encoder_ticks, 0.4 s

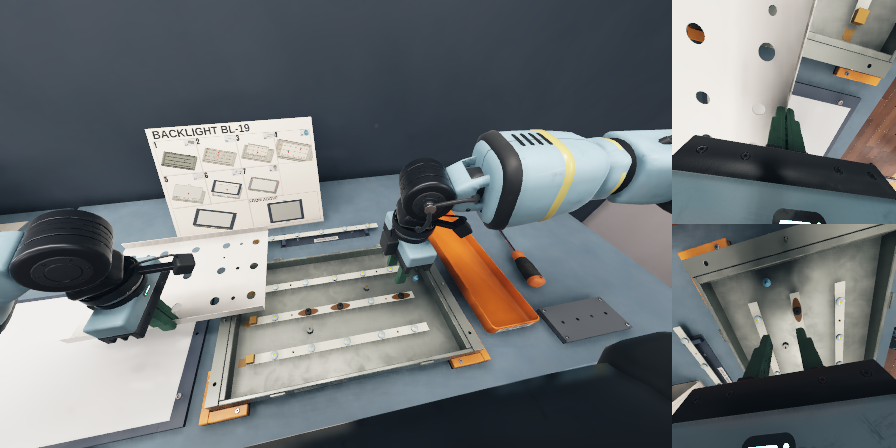R joints 129 45 -111 120 -86 76 -17, 425 -188 89, 1 0 -100, -100 0 -1, 34. L joints 115 60 -95 128 88 -86 -22, 395 253 84, 1 -1 -100, -100 0 -1, 1. Torso joints 429. Base. Head -10 45. Camera 182 -15 491, 70 -13 -70, -18 -98 0
3518,2557,789,3416,1068,2909,1854,34,3359,2733,964,3500,3044,1073,1793,1,429,0,0,2048,1932,2557

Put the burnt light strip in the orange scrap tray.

3496,2345,825,3373,1081,2891,2028,34,3361,2846,964,3439,3046,1071,1619,0,429,0,0,2048,1932,2557
